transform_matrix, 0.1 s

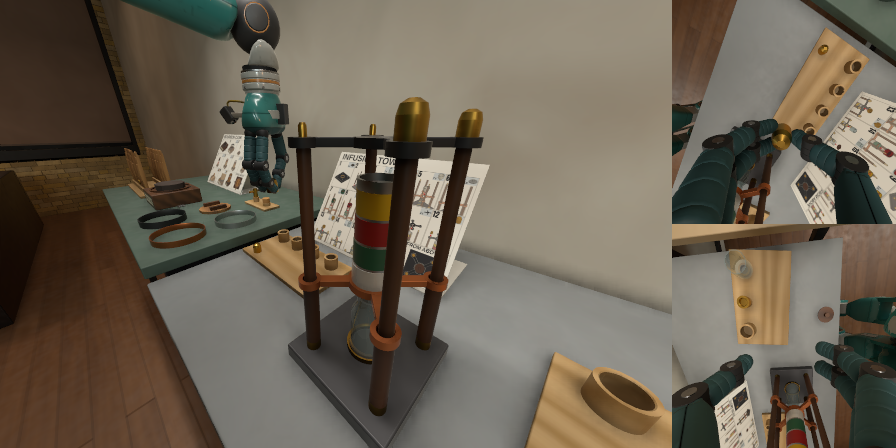R 399 -99 1065, 1 -1 -100, -100 4 -1, 68, tips 0 -43 145, 12 42 147, -12 42 146. L 403 443 980, 1 2 -100, 90 44 1, 13, tips 0 15 145, 12 -15 146, -12 -15 146. Base. Head 43 23. Camera 176 63 1074, 67 63 -39, 68 -73 0
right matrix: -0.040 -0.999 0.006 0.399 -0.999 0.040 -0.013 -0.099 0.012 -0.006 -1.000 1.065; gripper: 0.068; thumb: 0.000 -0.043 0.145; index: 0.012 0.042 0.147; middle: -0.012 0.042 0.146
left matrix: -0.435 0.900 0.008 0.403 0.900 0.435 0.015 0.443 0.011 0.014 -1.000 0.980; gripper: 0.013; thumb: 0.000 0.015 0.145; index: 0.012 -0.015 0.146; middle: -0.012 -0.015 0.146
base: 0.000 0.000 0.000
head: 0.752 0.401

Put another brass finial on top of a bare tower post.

right matrix: -0.040 -0.999 0.007 0.399 -0.999 0.040 -0.013 -0.099 0.012 -0.007 -1.000 1.065; thumb: 0.000 -0.044 0.145; middle: -0.012 0.042 0.147
left matrix: -0.322 0.947 -0.003 0.393 0.947 0.322 0.016 0.410 0.016 0.002 -1.000 1.030; gripper: 0.000; thumb: 0.000 0.006 0.142; index: 0.012 -0.008 0.144; middle: -0.012 -0.008 0.144
